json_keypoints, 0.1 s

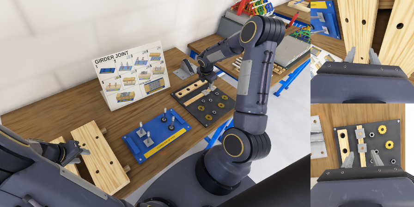R 437 -510 101, -1 -38 -92, -100 2 1, 53. L 429 252 97, 11 -42 -90, 5 91 -42, 42. Base. Camera 43 192 760, 51 -41 -76, -59 -80 3
{"right": {"points": [438.8, -464.2, 212.3, 473.4, -510.7, 101.1, 400.7, -508.9, 101.5]}, "left": {"points": [415.7, 302.5, 204.9, 430.3, 279.7, 84.0, 427.5, 223.6, 110.0]}, "base": [0.0, 0.0, 0.000]}

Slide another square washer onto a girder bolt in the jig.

{"right": {"points": [438.6, -480.3, 174.9, 473.6, -526.3, 63.6, 400.9, -524.6, 63.8]}, "left": {"points": [415.8, 302.2, 204.9, 430.5, 279.4, 83.9, 427.6, 223.4, 110.0]}}
